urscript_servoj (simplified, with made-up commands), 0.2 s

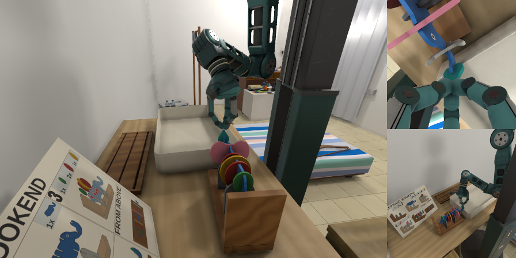R joints -37 -16 130 46 -110 109, 176 169 182, -7 -1 -100, 60 -80 -4, 0, tips 0 -7 153, 5 3 152, -7 4 153. Torso joints 819. Base. Camera 230 681 404, 8 -90 -42, -100 -7 -2
servoj([-0.6374, -0.2821, 2.2708, 0.7944, -1.9247, 1.9046])
rq_move(255)
set_thumb([0.000, -0.007, 0.153])
set_index([0.005, 0.003, 0.152])
set_middle([-0.007, 0.004, 0.153])
set_torso([0.819])
set_base([0.000, 0.000, 0.0000])

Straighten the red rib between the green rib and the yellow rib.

servoj([-0.7533, -0.2648, 2.2735, 0.7407, -1.8125, 2.0400])
set_thumb([0.000, 0.002, 0.149])
set_index([-0.005, -0.003, 0.147])
set_middle([0.005, -0.003, 0.146])
